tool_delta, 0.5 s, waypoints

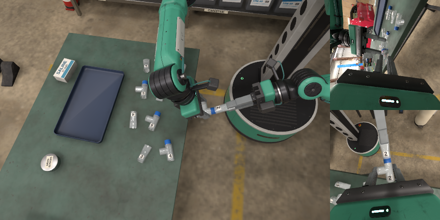R 98 625 292, 53 85 5, 11 -1 -99, 44. L 179 608 290, -91 40 -11, 39 92 5, 13. Camera 732, -4 91 42, 100 4 0

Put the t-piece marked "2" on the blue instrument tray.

R501500500500500500490 L502513507528501501488
